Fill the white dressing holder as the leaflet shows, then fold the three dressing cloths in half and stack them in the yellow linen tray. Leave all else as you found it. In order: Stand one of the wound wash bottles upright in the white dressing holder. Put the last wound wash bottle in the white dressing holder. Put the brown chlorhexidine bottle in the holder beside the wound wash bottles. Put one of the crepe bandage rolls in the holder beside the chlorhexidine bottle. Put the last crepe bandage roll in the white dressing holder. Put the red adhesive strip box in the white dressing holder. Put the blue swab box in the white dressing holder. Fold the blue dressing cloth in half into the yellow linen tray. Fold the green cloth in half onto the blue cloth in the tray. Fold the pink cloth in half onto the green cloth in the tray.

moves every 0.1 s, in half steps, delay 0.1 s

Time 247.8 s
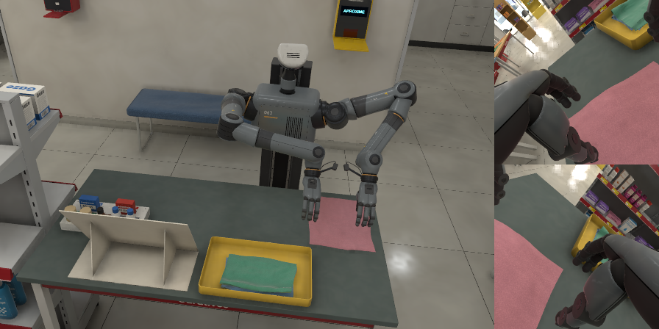C533 R577776590499600498488498401073t516502624i528591624m506591624r483591621e493705624 L623775584500600497511503599073t517498624i528409625m506409625r483408621e672686676

R524538546 L523538547e482468509
R528552557 L528550557
R528554557 L529552560
R523546550e528532500 L523548550
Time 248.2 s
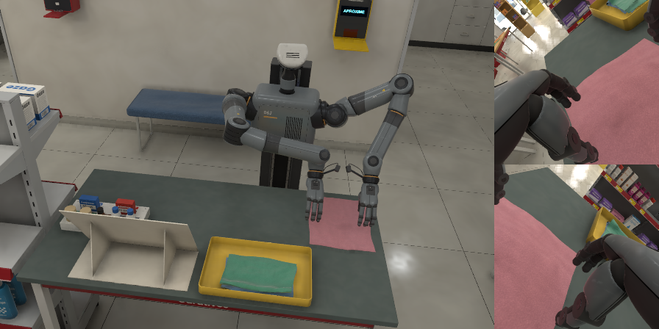C533 R582785601500600498488498401073t516502624i528591624m506591624r483591621e500709624 L628784595500600497512503599073t517498624i528409625m506409625r483408621e668679679

R515536538503500500500 L518538538
R511526527 L511526527501500498500
R507514514 L506512515
L502506507
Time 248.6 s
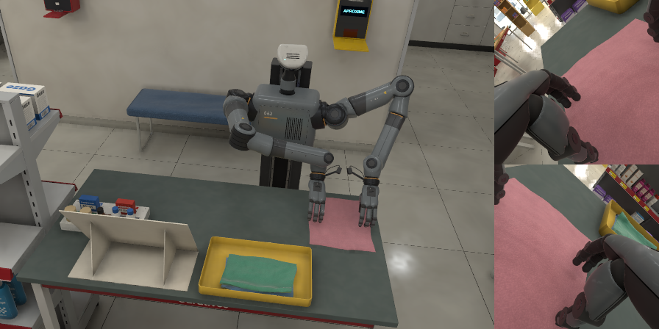C533 R586793608500600500488499401073t516502624i528591624m506591624r483591621e505714624 L632791602500600497512503599073t517498624i528409625m506409625r483408621e669682683

hold
hold
R500504500498498499500 L501504493
R500510500 L502510488502500501500
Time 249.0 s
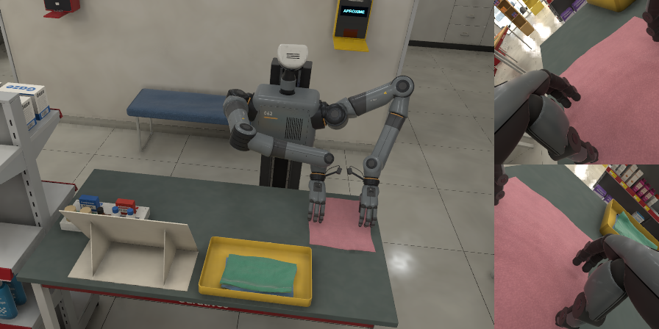C533 R586793608500600499488499401073t516502624i528591624m506591624r483591621e506715624 L632792603500600497512503599073t517498624i528409625m506409625r483408621e670682683

R500514500 L502512491
R500512500 L501512498
R500510500 L500510500
R500506500 L499506502
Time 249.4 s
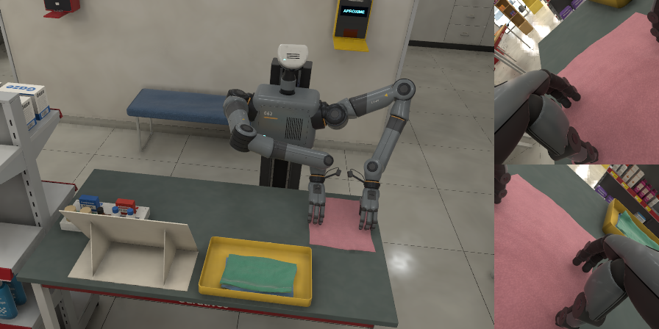C533 R586796608500600499489499401073t516502624i528591624m506591624r483591621e506716624 L632795601500600498512502599073t517498624i528409625m506409625r483408621e671684680

hold
L500500500
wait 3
R500504500 L500502500
R500506500 L500504500
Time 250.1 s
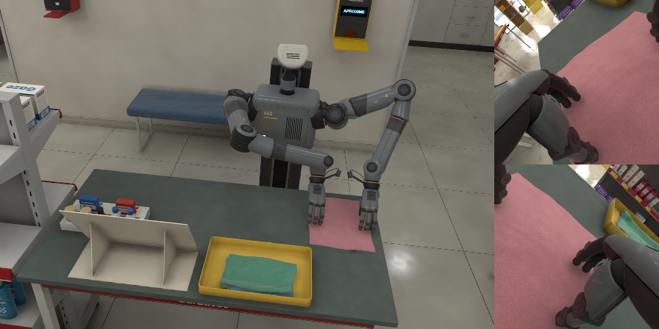C533 R586796608500600499489499401073t516502624i528591624m506591624r483591621e506716624 L632795601500600498512502599073t517498624i528409625m506409625r483408621e671685680

R500506500 L500506500
R499506502 L500506500
R499506502 L500506500
L500506500
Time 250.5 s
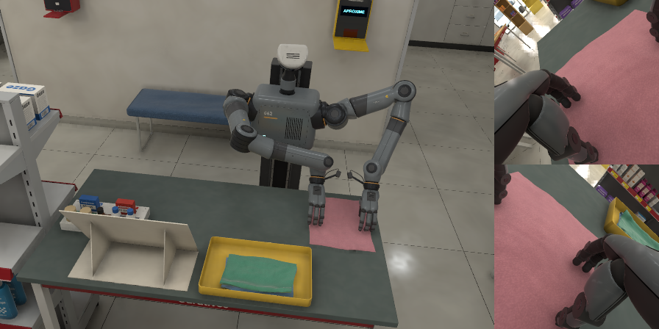C533 R586797608500600499489499401073t516502624i528591624m506591624r483591621e507717624 L632796601500600498512502599073t517498624i528409625m506409624r483408621e671686679

L500506500
Lt500497500i500502500m500501500r500504500
Rt501500500m500500501 Lt500490500i500506500m500503500r501506500
Lt501484500i499509500m500505500
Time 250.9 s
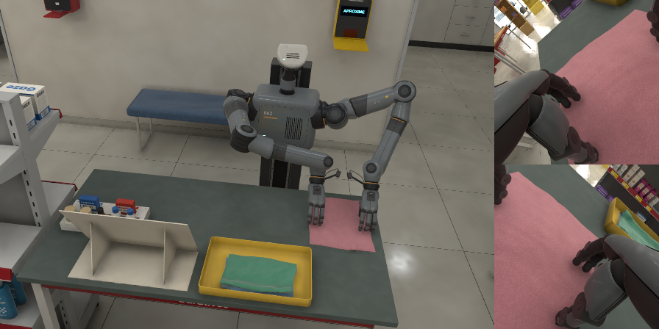C533 R586797608500600499489499401072t516502624i528591624m506592624r483591621e507717624 L632796601500600497512503599073t517498624i528409625m506409624r483409621e672686679

L500506500t500488500i500506500r500504500
L500508500t500492500m500506500r500504500
Lt500495500i500502500m500506500r500505500
L500506500t500497500i500501500
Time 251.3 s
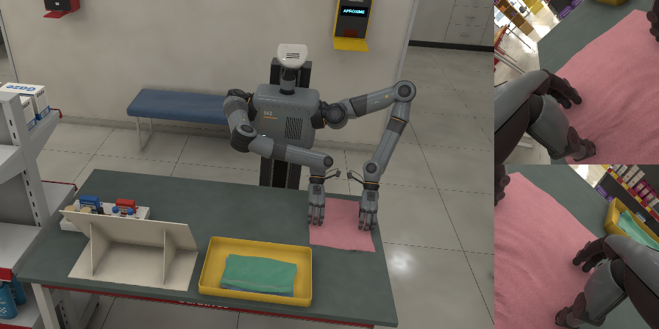C533 R586797609500600498489498401072t517502623i528591624m506592625r483591621e507717624 L632796601500600498512502599062t516492624i527416625m506411624r484416621e672686679

Rt501499500 Lt500498500r500503500
Lt501499500i500499500
Lt501499500
hold
Rt500503500i500496500m500497500r500498500 Lt500498500i500501500
Rt500505500i499494500m500495500r500496500 Lt501494500i500502500m500505500r500501499
Rt500506500i499494500 Lt501491500i500504500
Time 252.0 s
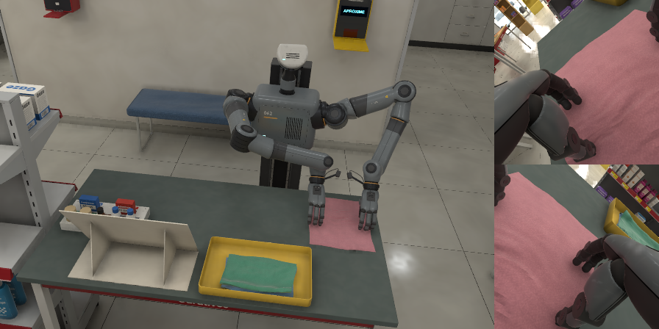C533 R586797608500600498489498401072t517502623i528590624m506591625r483591621e507716624 L632796601500600497512503599061t516492624i527417625m506413624r484420621e671686679

Ri499494500r500496500 Lt501490500m500506500r500501500
Rt500506500i499494500r500496500 Li500504500m500506500r500501500
Rt500506500i499495500m500495500r500496500 Lt501491499i500504500m500506500r500502500
Rt500506500i500495500r500495500 Lt501491499i500504500m500506500r500503500
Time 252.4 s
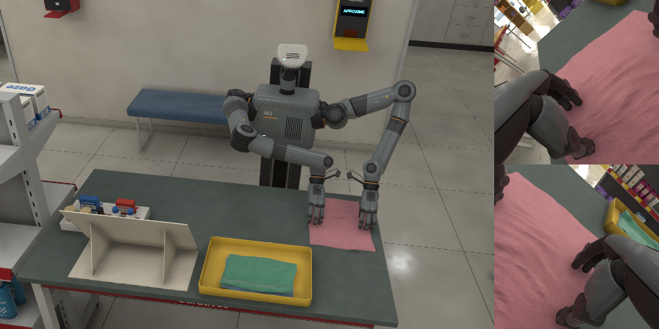C533 R586797608500600498489498401066t517504623i527582624m506591625r484586621e507717624 L632796601500600498512502599055t517489624i527420625m506416624r485421621e671686679

Rt500507500i500495500r500495500 Lt501491499i500504500m500507500r500504500
Ri500495500m500499500r500495500 Lt500493499i500505499m500508499r500504500
Ri500495500r500495500 Lt500494499i500506499m500508499r500504500
Rt500507500i500495500r500495500 Lt500495499i500505499m500508499r500504500
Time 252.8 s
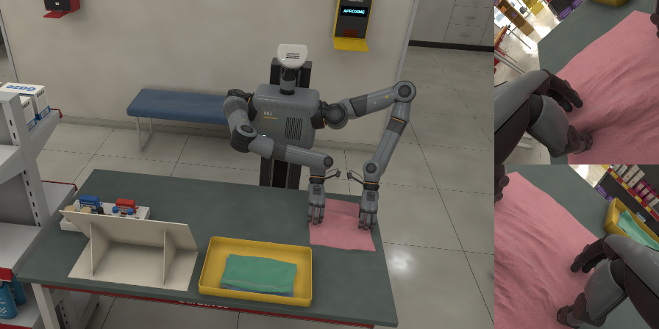C533 R586797608500600499489499401061t516506623i526576625m506590625r484580621e507717624 L632796601500600497512503599042t518480623i526424625m506419624r485425621e672686679

Ri500495500m500499500r500494500 L502508501t500495500i500504500m500507500r500504500
Ri500496500m500499500r501494499 Lt500495500i500504500m500506500r500503500
Rt500502500i500496500r501494499 Lm500506500r500502500
Ri500496500m500499500r500494500 Lt500494499i500504500m500507500r500503500
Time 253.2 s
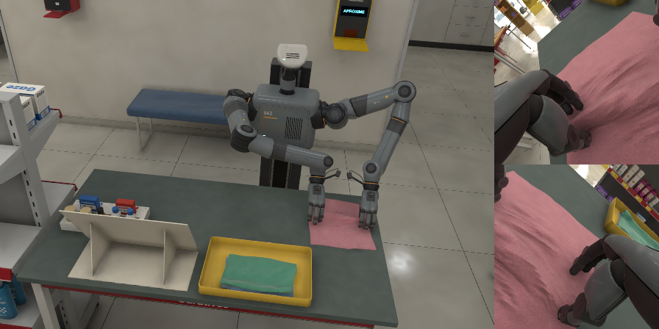C533 R586797609500600499489499401056t516508623i526570625m506591624r485573621e507717624 L632796601500600497512503599034t517477623i526429624m506424624r485430621e672686679

R500508497i500495500 Lr500503500
Ri500495500r500495500 Lt500495499i500503499m500508499r500503500
R500506500i500495500r500495500 L502506504i500503499m500508499r500503500
Ri499494500r500495500 L502508504t500497500
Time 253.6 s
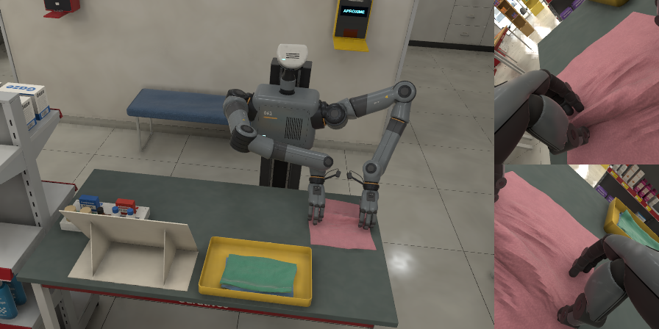C533 R586797608500600499489499401056t516507623i525567625m506590624r486567621e507717624 L632796601500600497512503599026t517471622i525433624m506425624r486433621e672686679

R499506502i500496499m500501500r500495500
Rt501507500m500498500r499508500 Lt500498500i500501501m500506500r500501500
Rt501511500i500494498m500496500r499509500 Lt500498500i500502501m500506500r500502500
Rt501514500i499493498 Lt500498500i500502500m500507500
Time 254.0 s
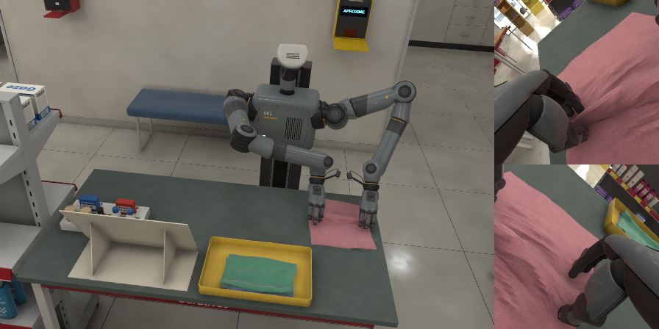C533 R586797608500600498489498401053t516508623i525565625m506590624r486563621e507716624 L632796601500600497512503599021t518469622i525435623m506429624r486436621e672686679

Rm500496500r500502500 Lt500497499i500503499m500508499r500503500
Rt501512499i500497499m500496500r500499500
Rt501511499i500497500m500496500r500498500 Li500502500
Rm500496500r500498500 Lt500499500
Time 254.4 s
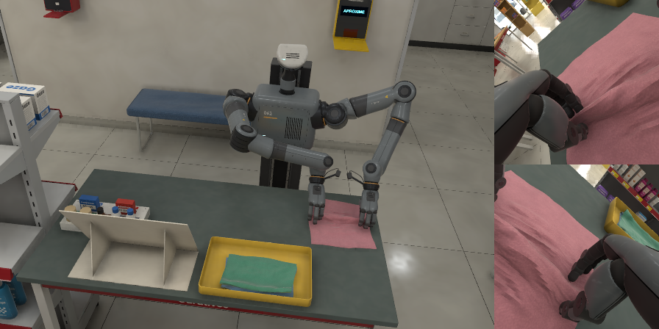C533 R586797609500600499489499401042t517514623i525559623m506588624r485570621e507717624 L632796601500600497512503599016t518466621i525438623m506431625r486439621e672686679

Rt500509499i500497500m500495500r500498500
Rt500509499i500497500m500495500r500497500 Lt500499500m500507499r500501500
Rm500495500 Li500501500
Rt501507500i500497500m500494500r500497500 Lt500498500r500501500
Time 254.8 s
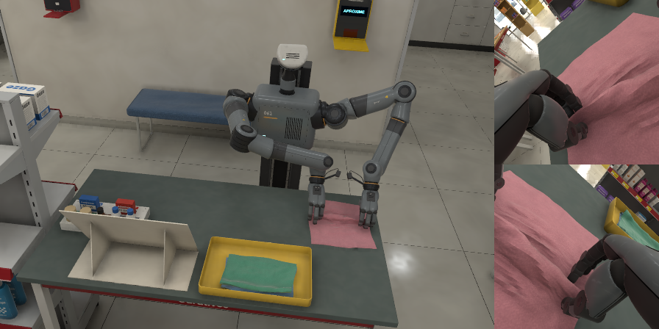C533 R586797608500600499489499401033t517521623i524555623m506586624r486567621e507717624 L632796601500600497512503599014t518465621i525439623m506431624r486439621e672686679

Rt501506500m500494500 Lm500507499r500501500
Rt501507499i500497499m500494499r500498500 Li500501500r500501500
Rt501507499i500497500m500494500r500497500 Lt500499500m500507499r500502500
Rt501507499i500497500m500495500r500497500 Lt500499500i500502500
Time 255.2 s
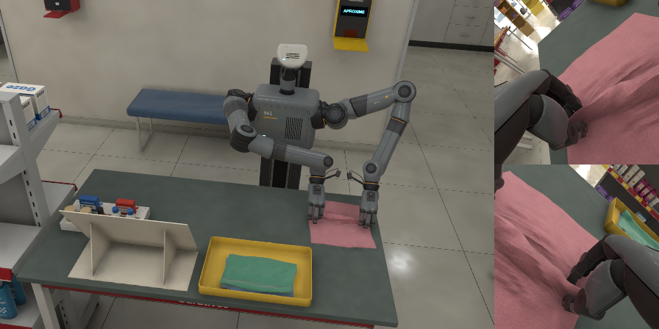C533 R586797609500600499489499401026t517524623i524552623m506581624r486565621e507716624 L632796601500600497512503599011t518464621i525440623m506433625r486440621e672686679

Rt501507499i500497500r500497500 L502510504t500498500
Rt501507499i500497500m500496500r500497500 Lm500506499r500501500
Rt500508499i500497500m500496500r500497500 Li500501499r500501500
R500508500m500496500 L502508507t500498499m500506499r500502500
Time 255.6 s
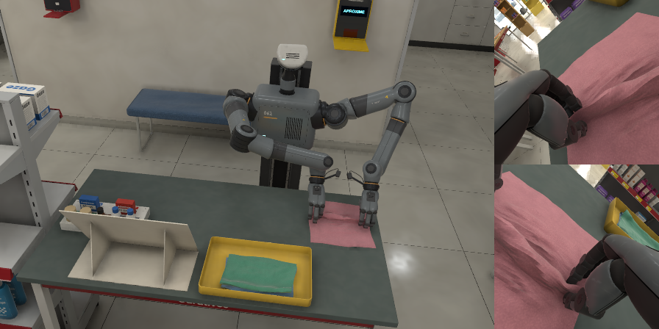C533 R586797608500600499489499401020t517527623i524549623m506578624r486561621e507717624 L632796600500600497512503599008t518462622i525441624m506435624r486442621e672686679

Rt500506499i500497499m500495499r500498500 Li500501500
R500506500i500497499r500498500 L502508504t500499500
Rt500506498i500497499m500495499r500498500
R498506499t501506499i500497499m500497500r500498500 Li500501500
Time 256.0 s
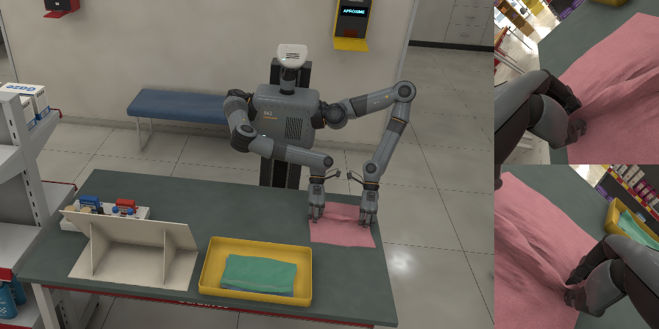C533 R586797609500600499489499401014t517530623i523547623m506575624r486558621e507717624 L632796601500600497512503599005t518461621i524442623m506437624r487444621e672686679

Ri500497499 Lt500499500m500505500
Rm500498500 Li500501500r500501500
Rt501507499i500496499r500499500 Lt500498499m500506499
Rm500498500 Li500502500
Ri500495498m500498500r500498500 Lr500501500
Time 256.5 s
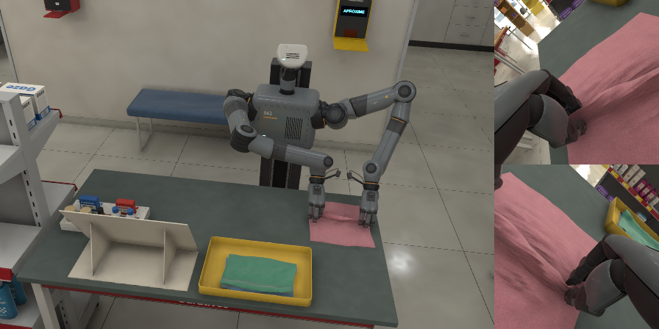C533 R586797609500600499489499401011t517531623i523547624m506572624r487556621e507717624 L632796601500600497512503599004t518460621i524443623m506438625r487445621e672686679

Rt501508498m500497500r500497500
Rt501512497i499494498m500496500 Lt500495499i500503499m500507499
Rt502521493i499488495m500494499 Lt501486495i499508496m500509497
Rt504530487i499483491m500492497 Lt503478490i499513494m500512496
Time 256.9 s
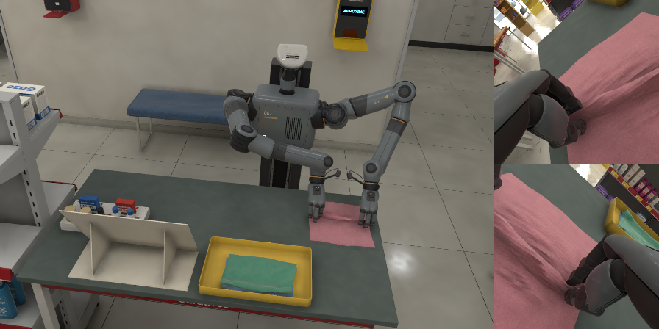C533 R586797609500600499489499401010t517531623i523546624m506569624r487553621e507717624 L632796601500600497512503599002t518460621i524444624m506439625r487445621e672686679

R498504499t504531487m500493497r500499500 L502506504t503478490i499514494m500510496r500501500
R498504496m500495498
Rr500499500 Lt502478490i499516494m500508497r500502500
R498504499r500498500 Lt502478489i499517493
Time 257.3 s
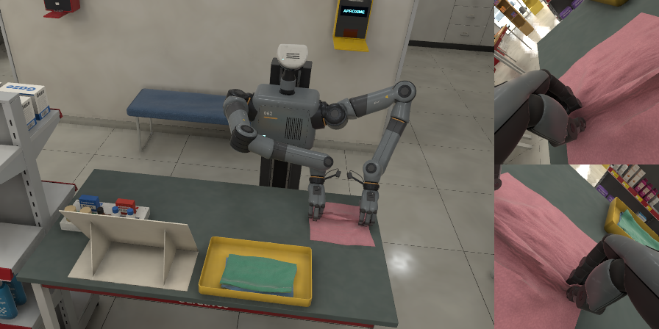C533 R586797609500600499489499401002t516536622i524548624m506561621r487552621e507717624 L632796601500600497512503599000t518458621i524442624m506445623r487446621e672686679

Rt505527488m500499501 Lm500507497r500502500
Lt503477489i499518493m500508497
Rt505527488m500499500
Rm500499499r500498500 Lr500501500
Lt503476488i498519492r500501500
Rt505527488m500499500 Lm500508496
Rr500499499 Lr500501500
hold
L502506501
R497498495t505527488 L501500498
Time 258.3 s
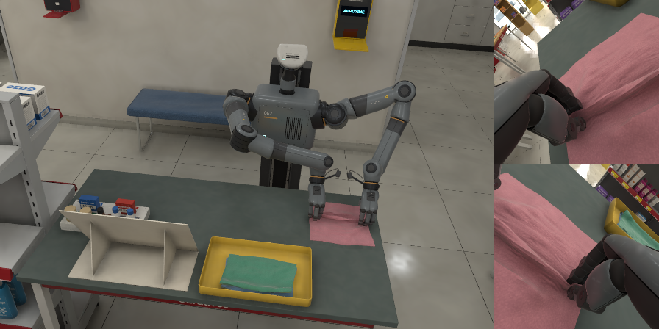C533 R586797609500600499489499401000t515537622i524549624m506559622r487550621e507717624 L632796601500600497512503599000t518458621i524443624m506446624r487450621e672686679

R498490490 L501492496
R499478486502500501500 L499480489
R497468485i498479490m500499500r500499500 L498470483
R495460481 L498458480501500498500
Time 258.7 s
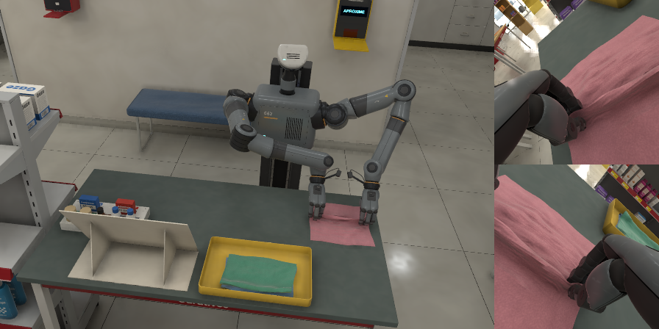C533 R586795607500600499489499401000t515539622i524550625m506559622r487550621e506715624 L632794600499600498512502599000t518458621i524443624m506447623r487450621e671685680

R495454478t506526488 L498452477503500500500
R493452474502502501500m500498499 L496452473503500500500
R493452471r500499500 L494454469e488476495
R490454468 L491454470e490480497
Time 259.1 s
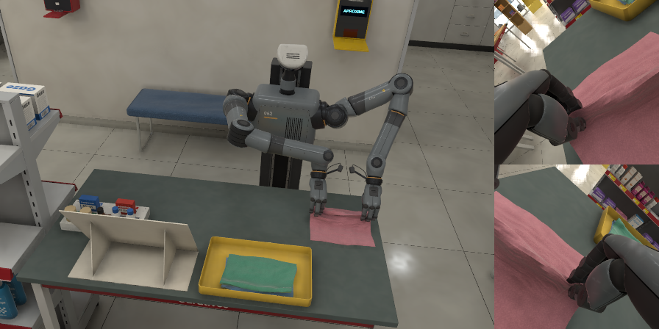C533 R585785602500600500488500401000t514539622i524550625m506559622r487549621e503710624 L631784595500600500512500599000t518458621i524443624m506447623r487450621e667678680

R490456468 L491454467
R488458467 L488458467
R487458466 L488458464
R485460465 L488460464
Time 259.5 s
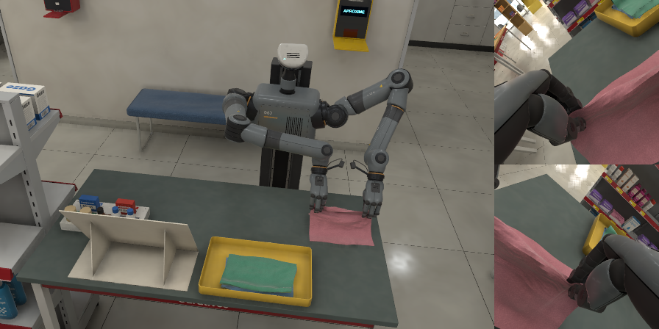C533 R583775595499600500488500401000t514539622i524550625m506559622r487548621e500705624 L629774588500600500512500599000t518458621i524443624m506447623r487450621e665674679

R487458466 L486460463e497498487
R485458465 L484460463
R481462466 L481460466
R471466469 L473466470
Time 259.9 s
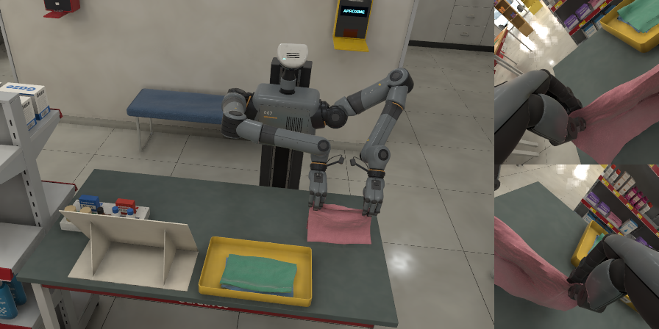C533 R580766587499600500488500401000t514539622i524550625m506559622r487548621e496701624 L626765581500600501511499599000t518458621i524443624m506447623r487450621e664673676

R463470475 L462472474
R454480483 L453482482
R448490488 L448490491
R445496494e447504508 L444496496
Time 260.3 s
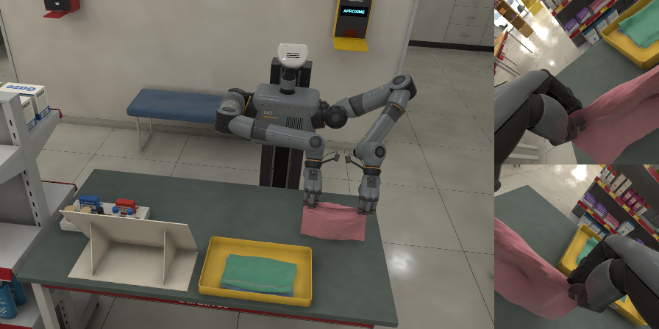C533 R573760582500600500488500401000t514539622i524550625m506559622r487548621e489698625 L618759575499600501511499599000t518458621i524443624m506447623r487450621e667679671

R444500498 L443498497
R444500498 L444500498
R444500498 L444500498
R444500498 L444500498
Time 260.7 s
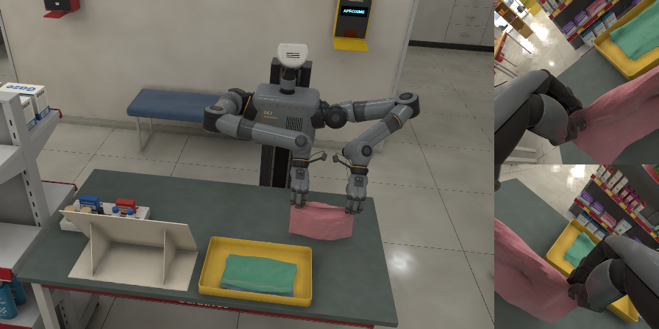C533 R560759581500600500488500401000t514539622i524550625m506559622r487548621e478698627 L606759574499600501511499599000t518458621i524443624m506447623r487450621e673696663

R444500498 L444500498
R442500499 L444500498
R443500497 L444500498
R444500498 L444500498
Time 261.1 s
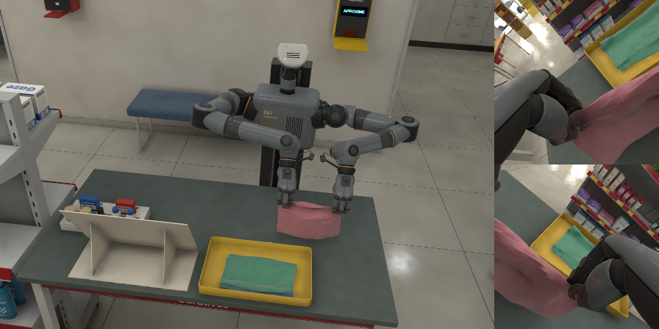C533 R548759581500600500488500401000t514539622i524550625m506559622r487548621e467698632 L594758574499600501511499599000t518458621i524443624m506447623r487450621e673716651

R444500498 L446500500
R443500500 L446500500
R444500498 L446500500
R452498499 L453500498
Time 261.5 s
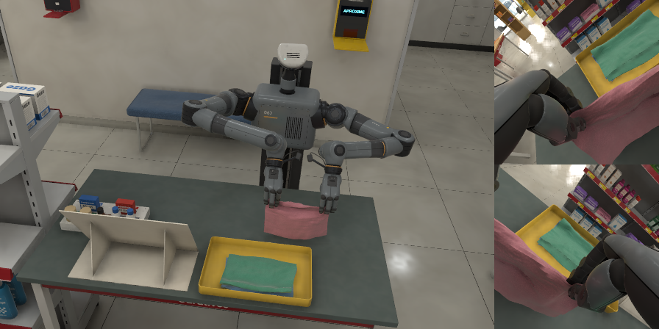C533 R536760580500600500488500401000t514539622i524550625m506559622r487548621e457698638 L582758574499600501511499599000t518458621i524443624m506447623r487450621e666725640

R460500498 L463500498498500499500
R472500500 L472500500e481502476
R480500499 L482500500500500500500e487498484
R490498500 L490500500e494502492
